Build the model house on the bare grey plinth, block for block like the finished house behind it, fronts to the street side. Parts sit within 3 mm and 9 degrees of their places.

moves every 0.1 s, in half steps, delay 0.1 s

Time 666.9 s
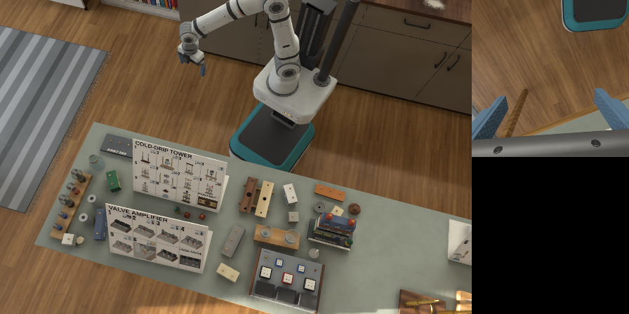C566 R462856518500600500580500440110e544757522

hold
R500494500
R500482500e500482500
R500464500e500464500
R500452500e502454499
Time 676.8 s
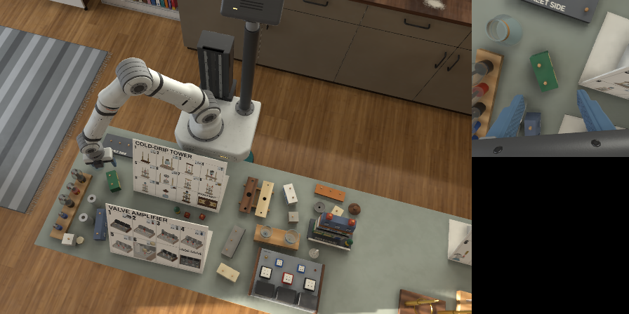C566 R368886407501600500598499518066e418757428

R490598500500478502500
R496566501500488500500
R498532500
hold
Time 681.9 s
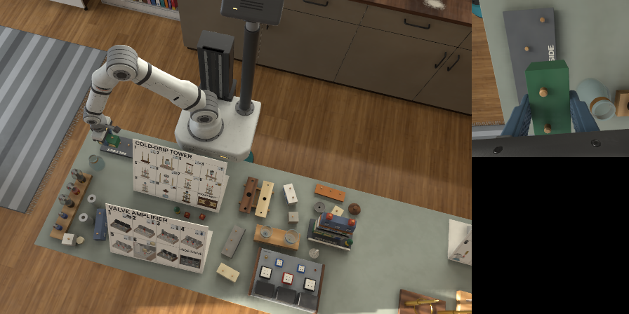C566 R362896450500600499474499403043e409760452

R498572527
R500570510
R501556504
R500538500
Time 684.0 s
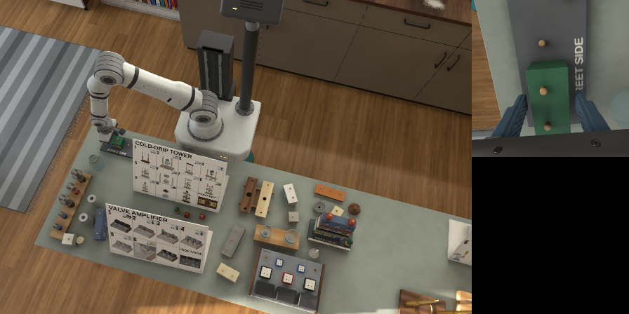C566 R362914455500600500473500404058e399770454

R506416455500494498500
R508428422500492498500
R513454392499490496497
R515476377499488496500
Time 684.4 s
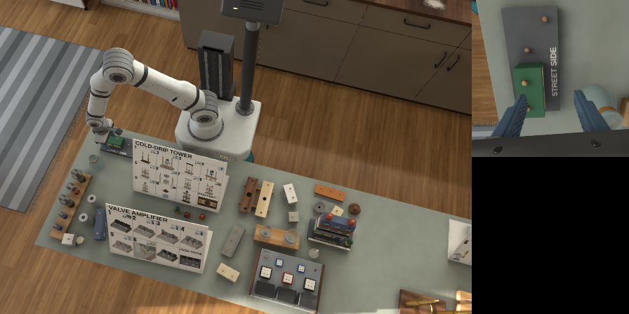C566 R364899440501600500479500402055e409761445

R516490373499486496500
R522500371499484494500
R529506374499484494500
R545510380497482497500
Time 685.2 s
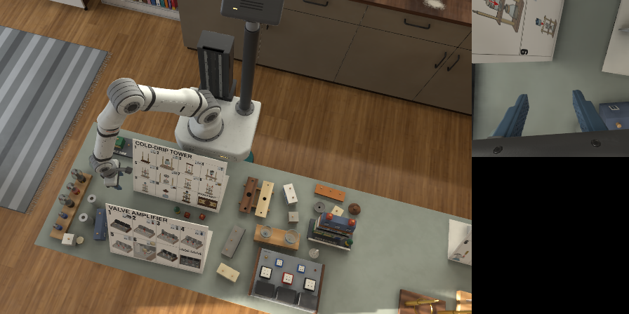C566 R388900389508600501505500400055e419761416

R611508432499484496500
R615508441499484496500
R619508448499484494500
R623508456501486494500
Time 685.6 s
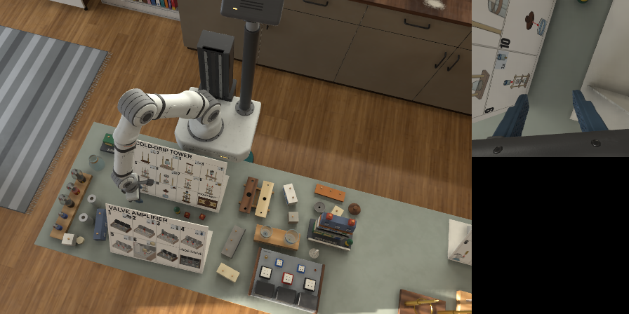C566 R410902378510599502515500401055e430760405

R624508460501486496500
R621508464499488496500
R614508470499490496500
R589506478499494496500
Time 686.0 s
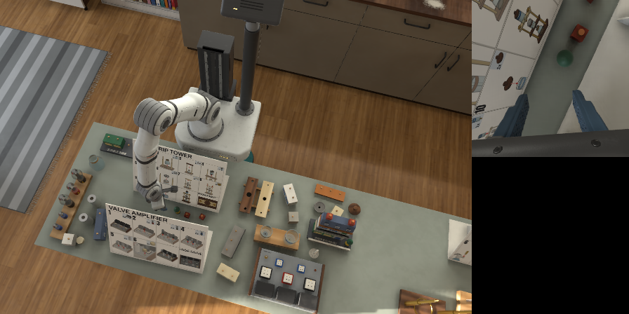C566 R435903370512599504524501403055e444759397

R560504485500496498500
R529502493
R510500500
hold
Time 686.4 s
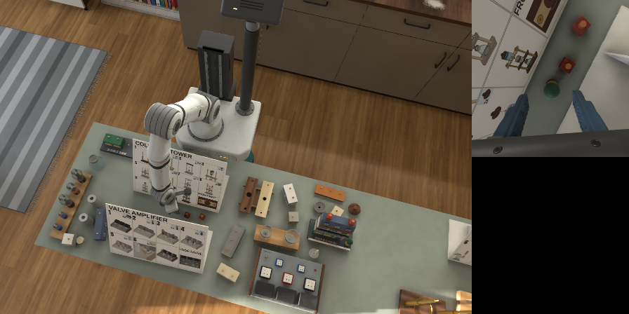C566 R444904368513599504526500403055e449759394

R500500500
R500502500500500500490
R498514499
R495528497
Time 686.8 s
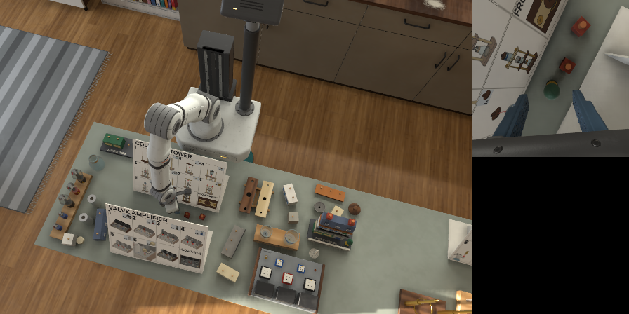C566 R444905368513599504526500403048e448759393

R493548498
R496560499
R498560499
R498548500500500500497
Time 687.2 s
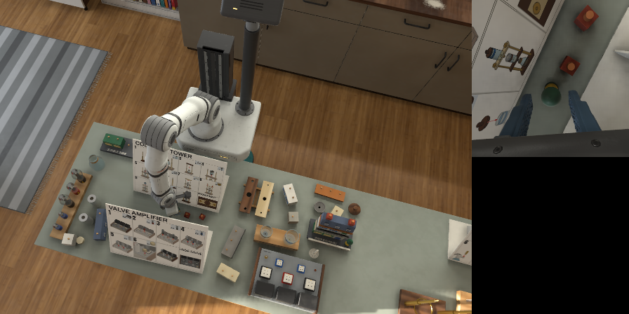C566 R443918368513599504526500403042e444769385

R500532502
R500520500500500500460
R500510500500500500460
R500506500500500500466
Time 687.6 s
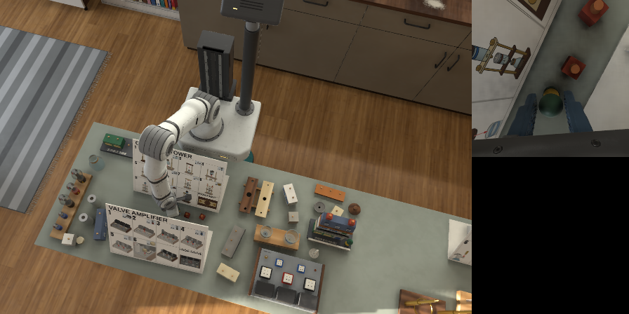C566 R443922368513599504526500403027e442773382

hold
hold
R498482500
R497458503
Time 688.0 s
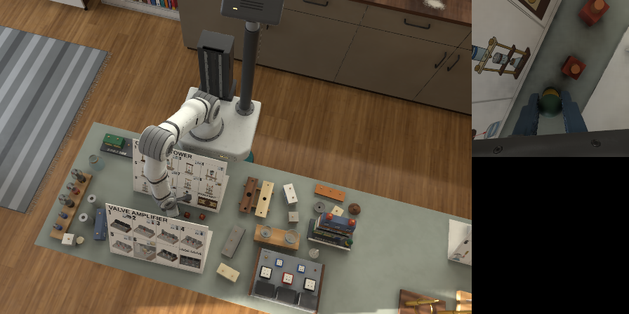C566 R442919368513599504526500403026e443772383

R482426511
R461408518
R437406530
R421416540
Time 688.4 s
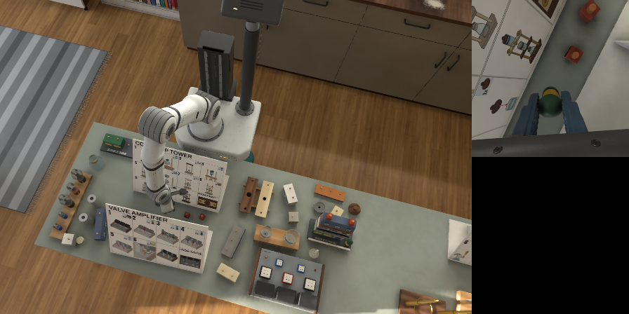C566 R435903371513599503526500403026e443758397

R408426545500500500500
R403434548
R400440553
R404442561
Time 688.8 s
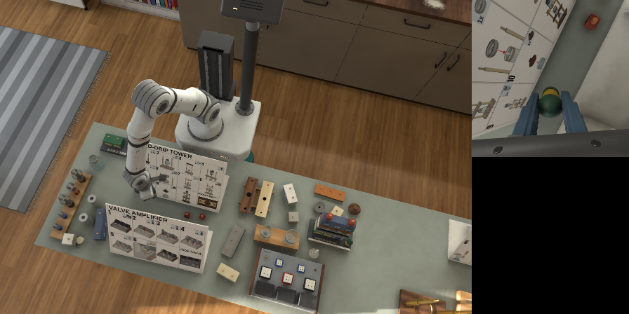C566 R415888382514599503526499403026e439751414

R409442567
R416442576
R424442584
R433442590
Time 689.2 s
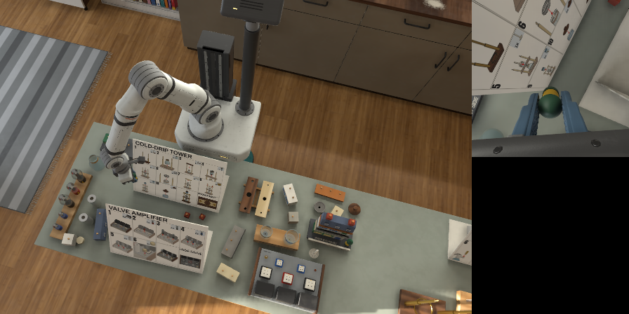C566 R396876397513599503526499403026e437746428

R444442598
R451446604502500500500
R457462609
R459486609
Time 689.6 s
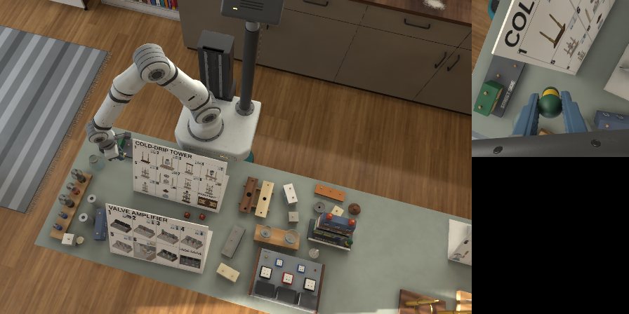C566 R386865419514599503525499403026e440742440

R466534597
R474578580
R480608554
R488620534
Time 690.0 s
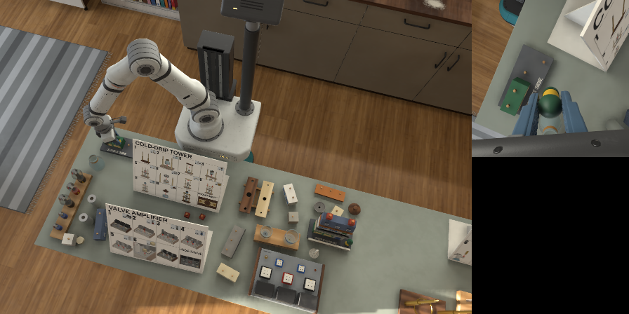C566 R379881437514599503525500403026e428748445

R495622520
R498616511
R499592504
R500562502
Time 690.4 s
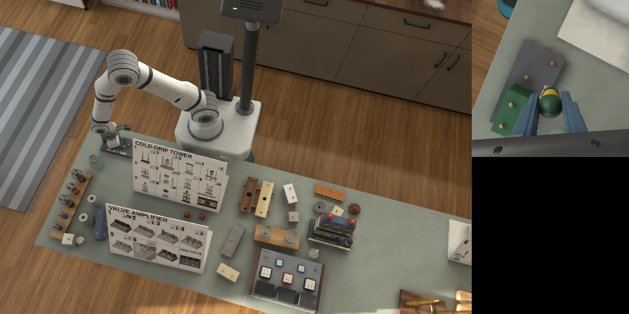C566 R378903439514599504526500403026e410760443

R502530500
hold
R500500500
hold
R502500500
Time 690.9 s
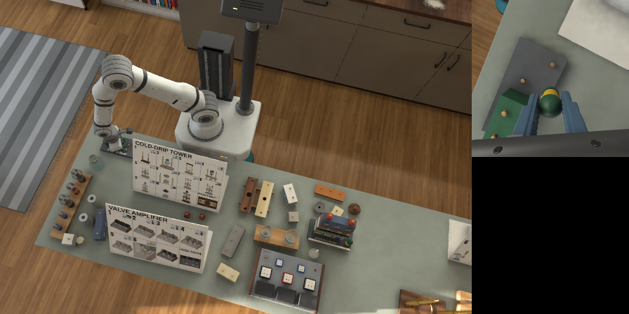C566 R378905439513599504526500403026e407763443

R513502501
R525504502
R540514505500502502500
R544526504
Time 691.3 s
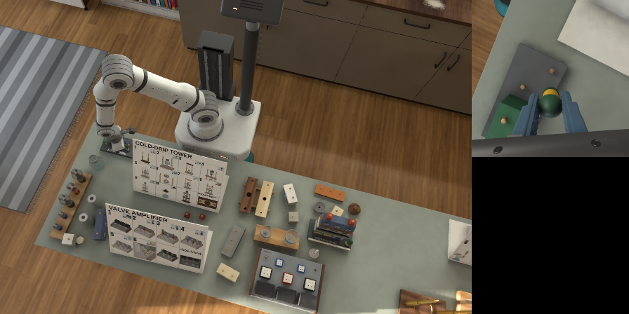C566 R383907440513599504525500403026e408762443

R535532502
R519534502
R509528502
R502520501
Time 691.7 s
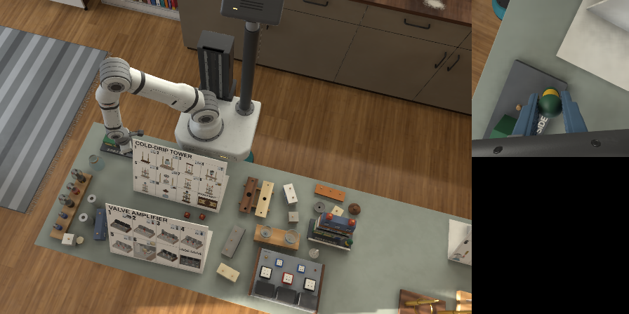C566 R388914440513599504525501403026e404766442

R500514500
R500512500
R500512500
R500512500
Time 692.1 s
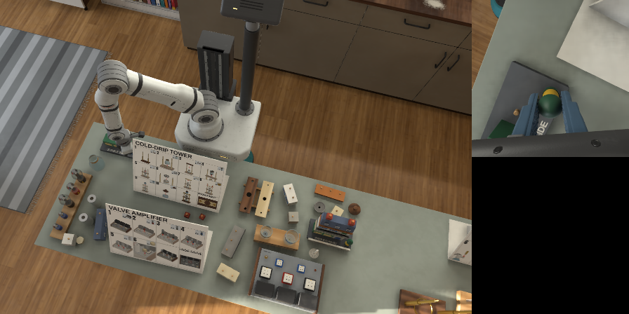C566 R388916440513599504525501403026e402768441

hold
R500502500
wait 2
R500502500
hold
R500502500
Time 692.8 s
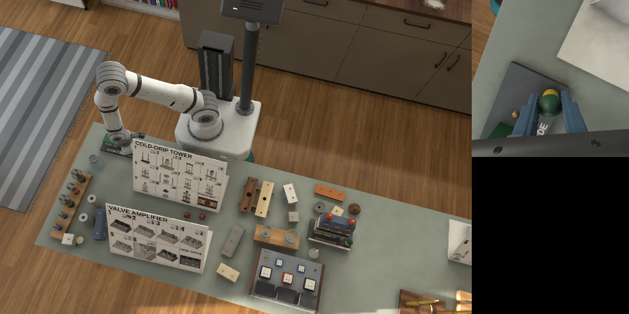C566 R388918440513599504525501403026e401769441

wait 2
R500502500499500502516
hold
R500502500500500500500
hold
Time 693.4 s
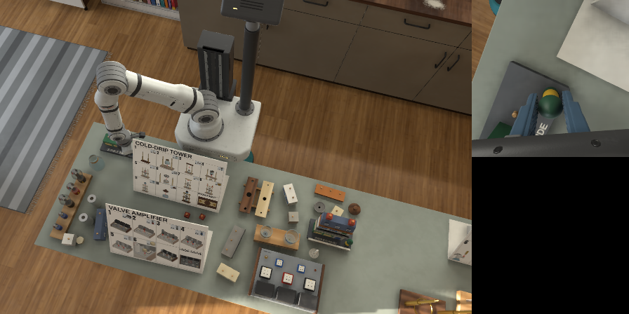C566 R388918440512599503525500403039e401770441

hold
hold
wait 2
R500478500
R500452500
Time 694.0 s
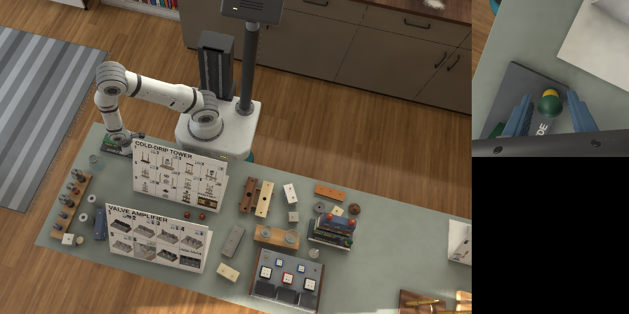C566 R388918440512599504525500403042e402768442

R500420500
R498396500500500500503
R498380500
R500374500500500500503
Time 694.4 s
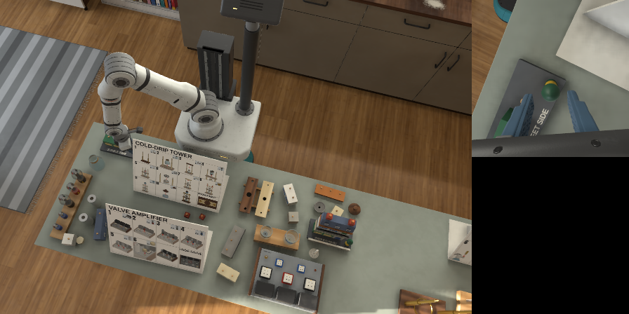C566 R388899440512599503525500403045e419753444

R500370500
R500370500
R500372500
R501374498500500498503
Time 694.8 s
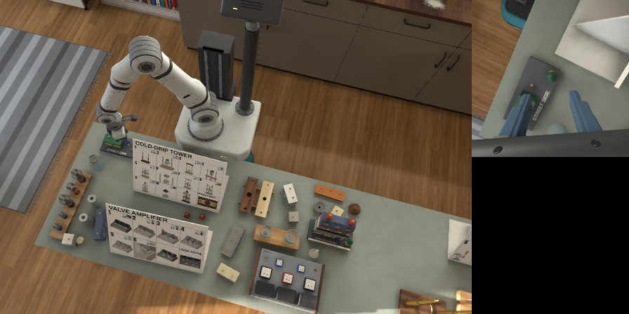C566 R389872440511599503525500403047e442741448

R513382485
R529396466
R554436442502498500500
R574478422502494500503
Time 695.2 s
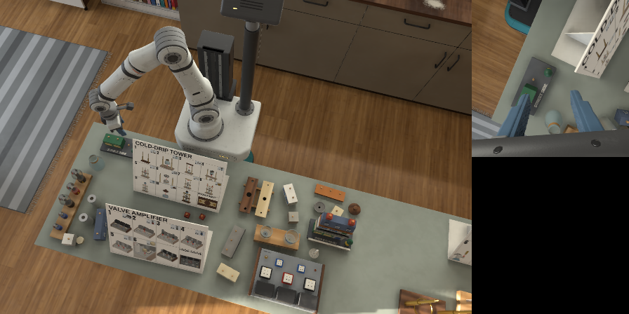C566 R393848435511599503525500403050e461736450

R584512412500490498500
R585526409498486499500
R587532409498484500500
R587532409498482500503
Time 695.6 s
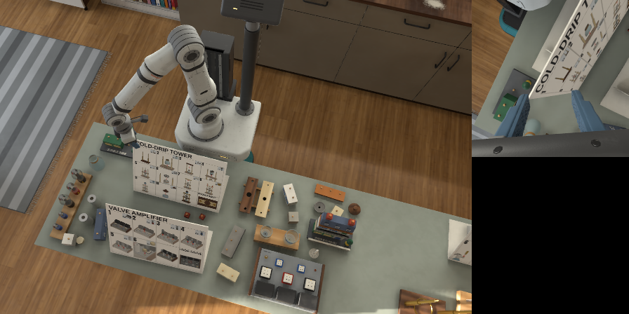C566 R411851417511599505533501405053e469735449

R587532409498480500500
R586534407498478500500
R588534406496476501500
R588532406496476501504
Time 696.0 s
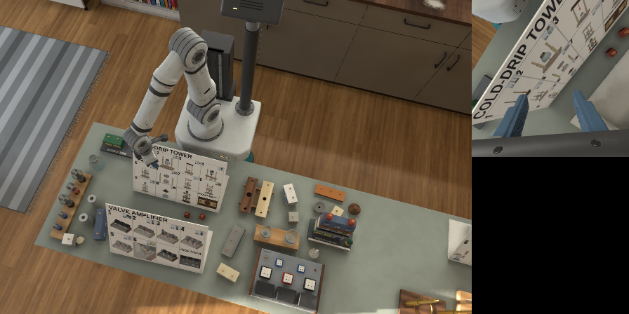C566 R429858398508599506547502412056e468736444

R587532409496474501500
R587534409498474500500
R589534408498472499500
R591534410496472499503
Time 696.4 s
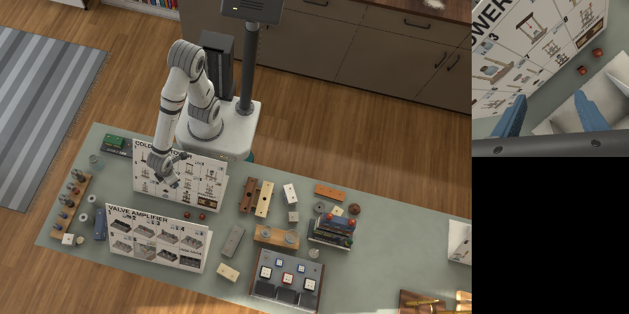C566 R448864380506600507562502422060e468738431

R598534421496472501500
R605534433496472501500
R614536452496470499500
R620536469496470499503
